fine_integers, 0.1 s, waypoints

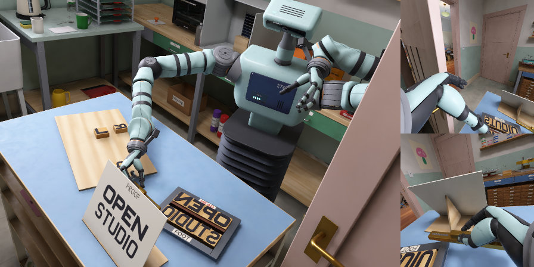R 680 -200 80, 33 77 -54, 92 -40 -1, 1, tips 13 29 105, 15 48 106, 6 38 53. L 459 120 413, 52 -51 -69, -76 -64 -10, 81, tips 13 10 103, 18 -89 104, 3 -89 105. Base. Camera 1283 205 771, -78 -31 -55, -45 88 15
68006,-19981,8044,-19886,-13000,-10742,117,1263,2930,10463,1455,4828,10594,569,3786,5280,45877,12012,41253,24011,-11845,10925,8060,1263,1025,10333,1783,-8898,10428,340,-8947,10526,0,0,0

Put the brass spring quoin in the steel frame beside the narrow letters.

70425,-8100,7846,-17707,-14984,-9655,0,1578,4414,9957,1568,3406,10048,566,3732,5337,45807,12003,41256,24005,-11874,10913,8060,1262,1024,10334,1784,-8896,10429,340,-8945,10527,8,-45,-2
